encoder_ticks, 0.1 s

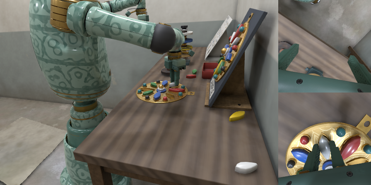R joints 82 18 -93 92 -137 99 22, 471 -44 34, 0 0 -100, 39 -92 0, 23. L joints 113 85 -93 132 137 -118 87, 353 359 221, 1 0 -100, 0 100 0, 110. Torso joints 284. Base. Camera 281 -929 388, 1 91 -41, 100 -5 -8
2984,2254,988,3091,487,3174,2296,23,3330,3014,986,3551,3603,703,3043,110,284,0,0,2048

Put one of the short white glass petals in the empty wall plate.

2977,2252,986,3084,483,3167,2296,17,3330,3014,986,3551,3602,703,3043,110,284,0,0,2048
